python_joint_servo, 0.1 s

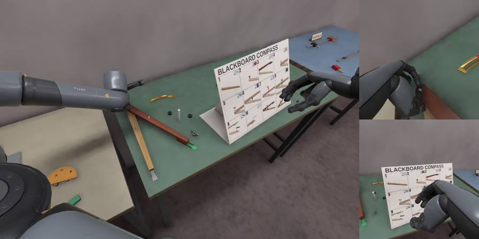R joints -48 137 48 112 138 -23 22, 564 -153 244, -12 49 -87, 97 25 1, 35, tips 16 21 124, 26 72 125, 6 72 125, -13 40 67. L joints 65 88 -96 108 46 -57 112, 569 441 33, 1 -8 -100, -60 -80 5, 5, tips 17 -29 108, 25 -59 108, 6 -44 69, -13 -41 61. Torso joints 617. Base. Head 19 49. Camera 124 26 569, 62 22 -75, 33 -94 0
right.servo_j([-0.832, 2.395, 0.846, 1.948, 2.403, -0.403, 0.379])
right.gripper.move(0.035)
right.move_thumb(0.016, 0.021, 0.124)
right.move_index(0.026, 0.072, 0.125)
right.move_middle(0.006, 0.072, 0.125)
right.move_ring(-0.013, 0.040, 0.067)
left.servo_j([1.133, 1.540, -1.671, 1.893, 0.801, -0.995, 1.956])
left.gripper.move(0.005)
left.move_thumb(0.017, -0.029, 0.108)
left.move_index(0.025, -0.059, 0.108)
left.move_middle(0.006, -0.044, 0.069)
left.move_ring(-0.013, -0.041, 0.061)
torso.move(0.617)
base.move(0.000, 0.000, 0.000)
head.move(0.340, 0.847)

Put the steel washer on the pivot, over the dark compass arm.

right.move_thumb(0.016, 0.020, 0.124)
right.move_index(0.025, 0.072, 0.125)
right.move_ring(-0.013, 0.040, 0.066)
left.servo_j([1.129, 1.535, -1.671, 1.888, 0.796, -0.992, 1.959])
left.gripper.move(0.003)
left.move_thumb(0.018, -0.032, 0.106)
left.move_index(0.025, -0.057, 0.108)
